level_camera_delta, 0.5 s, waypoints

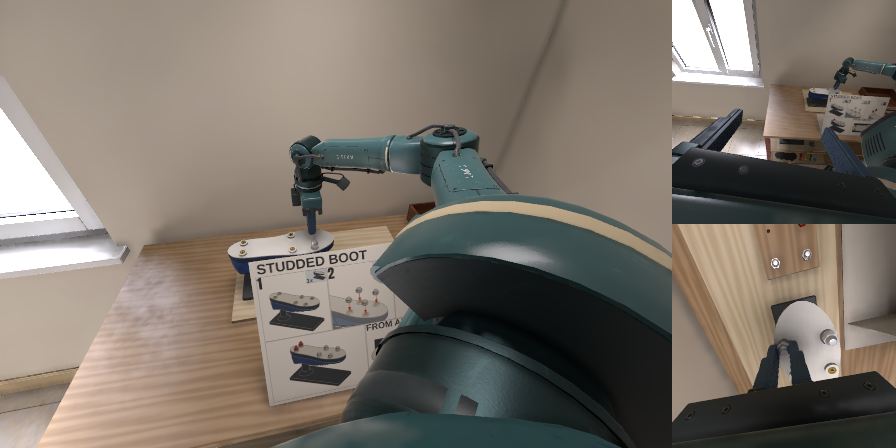R -66 455 575, -1 100 0, 19 0 -98, 15. L -374 32 -199, -15 45 88, 99 13 11, 110. Base. Head -54 38. Camera 632, 0 62 79, 100 0 0

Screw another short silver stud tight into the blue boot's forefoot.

R500500500500501500515 L500500500 B500500500
